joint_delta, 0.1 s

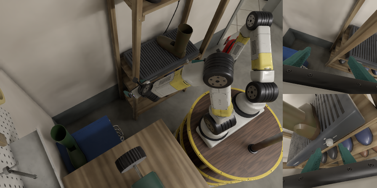R joints 25 54 -5 131 -51 -58 34, 569 -188 71, 71 42 -56, 0 -80 -60, 50. L joints -6 13 -49 131 89 28 -115, 522 400 293, 63 2 -77, 9 -99 5, 110. Camera 10 711 1397, 36 -26 -89, -54 -84 3

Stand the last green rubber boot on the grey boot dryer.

L553542493470554527481500
